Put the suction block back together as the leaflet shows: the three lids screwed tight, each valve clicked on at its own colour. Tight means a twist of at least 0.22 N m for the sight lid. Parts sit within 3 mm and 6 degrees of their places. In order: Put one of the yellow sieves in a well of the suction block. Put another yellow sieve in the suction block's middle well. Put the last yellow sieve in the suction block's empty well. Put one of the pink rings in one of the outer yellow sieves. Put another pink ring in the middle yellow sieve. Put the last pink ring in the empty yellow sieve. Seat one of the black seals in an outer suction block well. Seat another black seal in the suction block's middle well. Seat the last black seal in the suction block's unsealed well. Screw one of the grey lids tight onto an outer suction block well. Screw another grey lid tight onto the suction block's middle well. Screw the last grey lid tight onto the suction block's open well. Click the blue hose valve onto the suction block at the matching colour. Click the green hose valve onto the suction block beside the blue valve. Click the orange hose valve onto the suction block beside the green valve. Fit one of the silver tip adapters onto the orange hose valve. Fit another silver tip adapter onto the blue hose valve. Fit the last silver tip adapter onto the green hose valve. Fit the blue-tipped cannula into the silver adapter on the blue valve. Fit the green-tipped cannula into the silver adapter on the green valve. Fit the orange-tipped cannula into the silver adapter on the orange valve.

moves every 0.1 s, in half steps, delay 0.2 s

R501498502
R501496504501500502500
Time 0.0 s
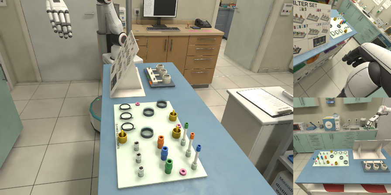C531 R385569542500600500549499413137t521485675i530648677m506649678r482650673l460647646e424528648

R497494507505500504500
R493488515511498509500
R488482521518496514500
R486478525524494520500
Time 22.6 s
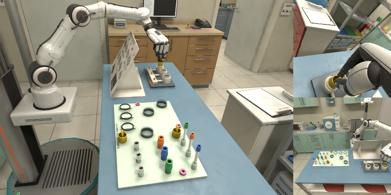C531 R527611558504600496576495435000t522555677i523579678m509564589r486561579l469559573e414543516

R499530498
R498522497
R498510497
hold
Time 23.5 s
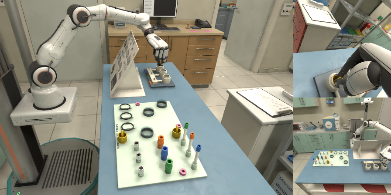C531 R527618558504600496576494435000t522555676i523579678m509564589r486561579l469559573e414543516

Rt500497500i500503500
Rt500496500i499504500
Rt500490501i499509501m500497504r500498505l500499502
Rt499488501i498510501m500499505l501497508
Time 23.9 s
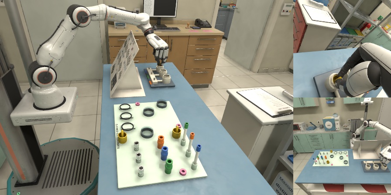C531 R527618558504600496576494435000t522555676i523580677m509564589r486561579l469559573e414543516

Rt500487501i498511501m500499511r500497510l500499506
Rt499486502i497512502m499501507r500499506l500499503
R497498500t499485503i497513502m499500504r500500505l500500502
R497494500t500492503i499507502m499500507r500499505l501498506
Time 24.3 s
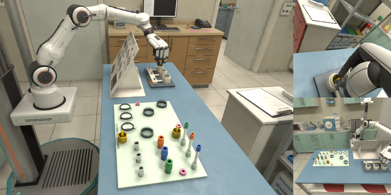C531 R527618558504600496576494435000t522552674i523583676m509562597r486558587l469557579e414543516

R496484501t500499501i500496499m500499504r500499503l501499504
R496472501t501505499i502488497m500500499r500500498l501500499
R497468500t501509498i502488497m500500495r500500496l501501496
R498474497i501492498r500500496
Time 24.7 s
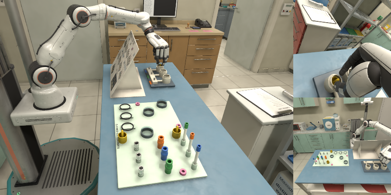C531 R527616558504600496576495435007t521548676i522589678m509562604r486557592l469555583e414543516

R498484497t499493502i498507502m500500505r500499504l500499504
Rt499495502i499505502m500500505r500500504l500499504
Rt499491502i499506502m500500503r500500503l500500503
Rt500496501m500500502r500500502l501500501
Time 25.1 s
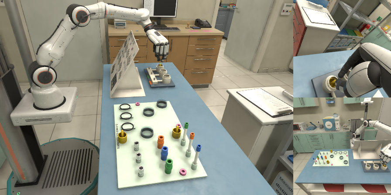C531 R527612558504600496576495435000t522551675i522584677m509562602r486557591l470555582e414543516

hold
R499492498
R499478498e503484500
R498462497e503466500
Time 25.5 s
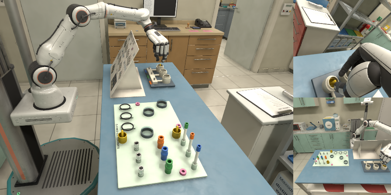C531 R527612558504600496576495435007t521546677i522587678m509561605r486557594l470555584e414543516

R498452497e502458499
R498456497e503462500
R499464498e503462500
R499482498e503476500
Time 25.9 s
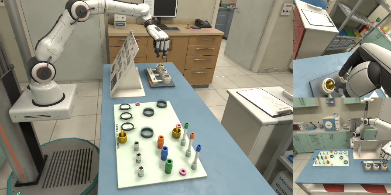C531 R527604558504600496576495435008t521546677i522587678m509562605r486557594l470555584e413537516

hold
hold
hold
R498494497
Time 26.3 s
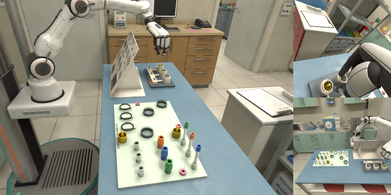C531 R527601558504600496576495435008t521546677i522587678m509562605r486557594l470555584e414531516

hold
B500493500
B500479500
B499467500
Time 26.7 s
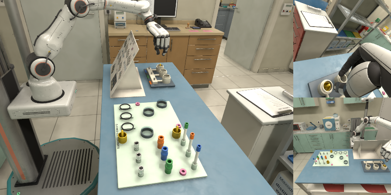C531 R527600558504600496576495435008t521546677i522587678m509562605r486557594l470555584e414531516

B499467500
B500479500
hold
hold
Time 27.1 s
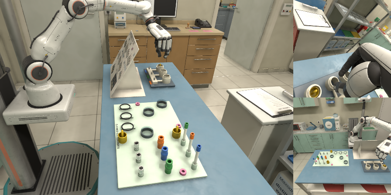C531 R529600545504600497576495435008t521546677i522587678m509562605r486557594l470555584e415531505

hold
hold
hold
hold
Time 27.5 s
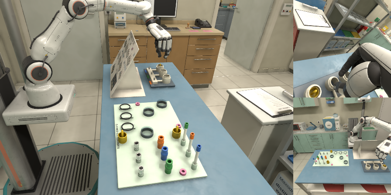C531 R529600546504600496576495435008t521546677i522587678m509562605r486557594l470555584e415531503

hold
R497496485
R494494467
R492490441
R489488419
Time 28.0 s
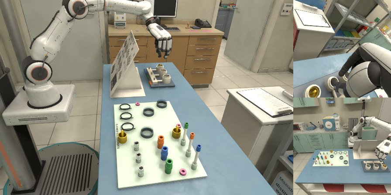C531 R529601545504600496576495435008t521546677i522587678m509562605r486557594l470555584e415531503

R486486402
R486484392
R487484389
R484484388
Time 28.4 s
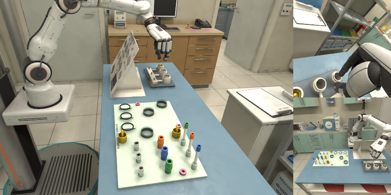C531 R527599529504600497576495435008t521546677i522587678m509562605r486557594l470555584e409523493

R485484390
R485484390
R482486390
R479488392
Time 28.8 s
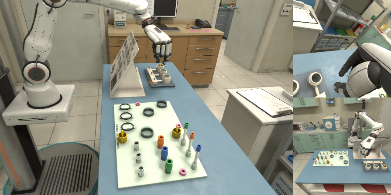C531 R523596505504600497576495435008t521546677i522587678m509562605r486557594l470555584e400516482

R477490393
R476492392
R472494389
R470496393
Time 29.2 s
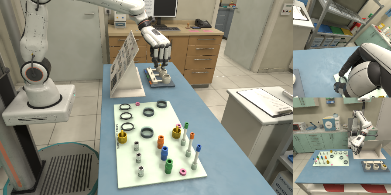C531 R519594482504600497576495435008t521546677i522587678m509562605r486557594l470555584e390513474

R468500395
R466504394
R462510396
R461516398
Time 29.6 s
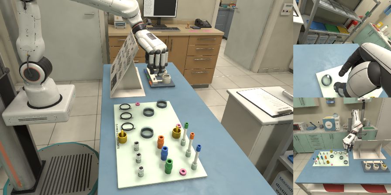C531 R513593459504600497576495435008t521546677i522587678m509562605r486557594l470555584e381511469

R459522402
R456526401
R455530404
R455532407
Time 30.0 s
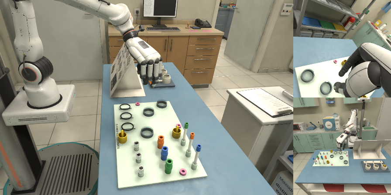C531 R505597437504600497576495435008t521546677i522587678m509562605r486557594l470555584e374510468

R455536407
R455536407
R455534407
R453534408
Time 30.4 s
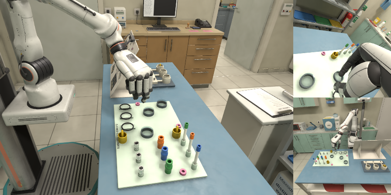C531 R495604416505600497576495435008t521546677i522587678m509562605r486557594l470555584e371510468

R457534413
R463530425
R473520445
R483512466
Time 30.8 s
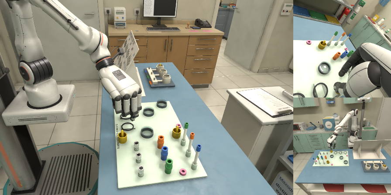C531 R485612397505600497576494435008t521546677i522587678m509562605r486557594l470555584e373510466

R492504486
hold
hold
R500498500
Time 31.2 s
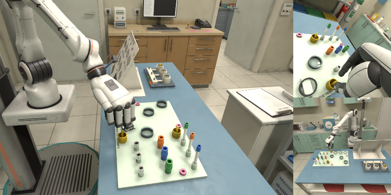C531 R481615388505600497576494435008t521546677i522587678m509562605r486557594l470555584e375510464

hold
R500504500
R500512500
R500518500
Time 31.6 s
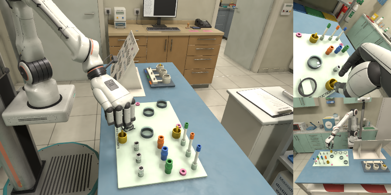C531 R481615388505600496576494435008t521546677i522587678m509562605r486557594l470555584e375510464

R498522501
R498520501
R498514501
hold
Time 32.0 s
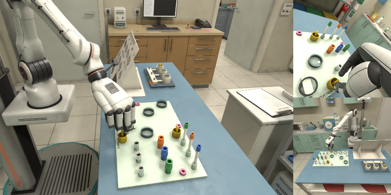C531 R482619388505600496576494435008t521546677i522587678m509562605r486557594l470555584e376510463

hold
hold
hold
hold
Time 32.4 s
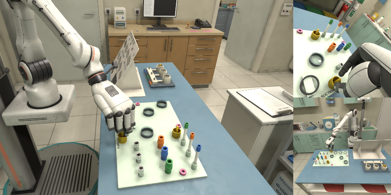C531 R481621388505600496575494435008t521546677i522587678m509562605r486557594l470555584e377510462

R500500503
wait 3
Rt500506500i500497501
hold
Rt500506500i500495500
Rt500505500i501493500
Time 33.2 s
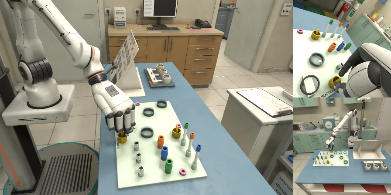C531 R481621388505600496575494435007t521546677i522587678m509562605r486557594l470555584e377510462

Rt500505500i501493500
Rt500505500i501494500
Rt500502499i500496499
Rt500506497i501493497m500500498r500501498l500501499
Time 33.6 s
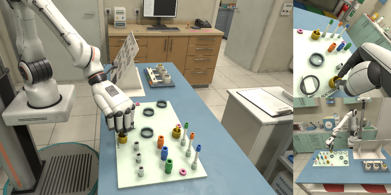C531 R481621388505600496575494435000t522553677i523580679m509562605r486557594l470555584e377510462

Rt501510496i502489496m500499495r500500496l500500496
Rt501513496i502488496r500500496l501500496
Ri502489496m500500495r500500496l501501496
Rm500500495r500500496l501501496
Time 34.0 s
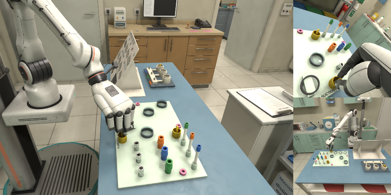C531 R481621388505600496575494435000t521554676i523578678m509561603r486557592l470556583e377510462

R501492502t502511497r500500496
R501482502m500500496r499501496l500501497
R498468501m500500496r499501496l500501497
R498456501
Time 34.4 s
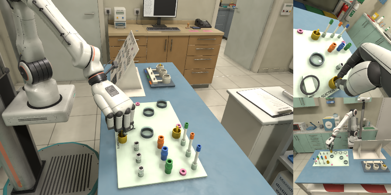C531 R482621388505600496575494435000t521555676i523578678m509561597r487557587l470556578e377510463

R498454501m500500496r500501496l500501497
R500462500
R500478500m500501497l500501498
Rm500502498r500502498l500501499
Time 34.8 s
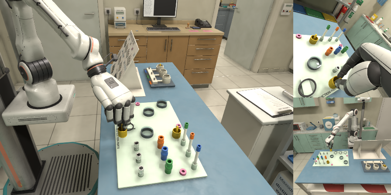C531 R482612388505600496575494435000t522555677i523578678m509561593r486558583l470558575e374510465

hold
hold
R505494511m500501499r499502499
R512490526
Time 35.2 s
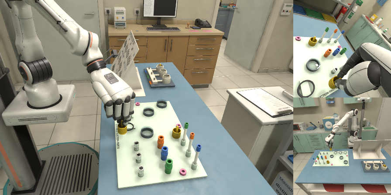C531 R482610388505600496576494435000t522555677i523578678m509563590r486560580l469559572e373510465

R523480550
R533472570
R544466584
R547466592
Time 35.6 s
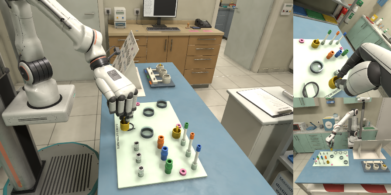C531 R484608394505600496575494435000t522555677i523578678m509564589r486561579l469559572e372510467

R547464597
R547464597
R549464595
R546468595
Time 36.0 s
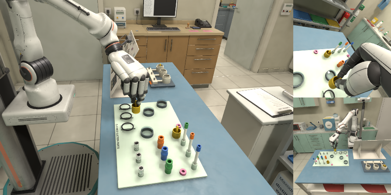C531 R494600413505600495575493434000t522554677i523578678m509564589r485561579l469559572e370510468

R546470598
R543476597
R541482601
R536488602
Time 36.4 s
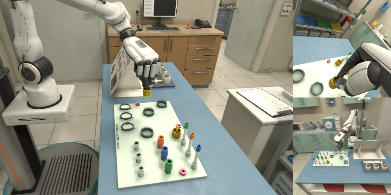C531 R505593434505600495575493434000t522555677i523578678m509564589r485561579l469559572e374510468

R536492605
R533498607
R530504607
R526508607
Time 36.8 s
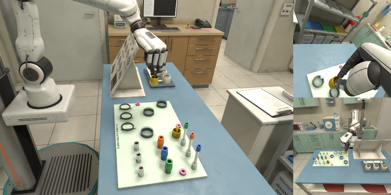C531 R514590456505600496575494434000t522554677i523578678m509564589r485561579l469559572e381511469

R522512605
R520516606
R518520608
R514524605504498499500t503512496
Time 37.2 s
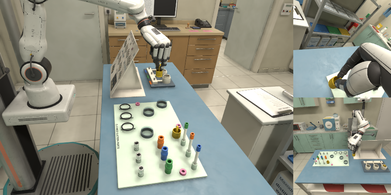C531 R520592479504600496575494434000t522554677i523578678m509564589r485561579l469559572e391513474

R512526605
R512526605
R512524605
R512524605
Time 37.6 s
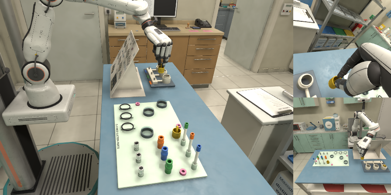C531 R524597503504600497576494435000t522555676i523578678m509564589r485561579l469559572e400516482

R511524598
R509522585
R506514560502498499500
R504508536
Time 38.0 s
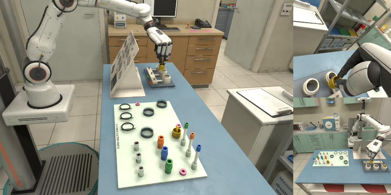C531 R527603526504600497576495435000t522555676i523578678m509564589r485561579l469559572e409523492

R502502513
hold
hold
hold
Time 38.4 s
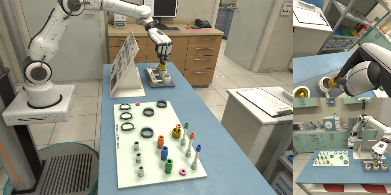C531 R529605535504600497576494435000t522555676i523578678m509564589r485561579l469559572e413527498

hold
hold
R496498495
hold
hold
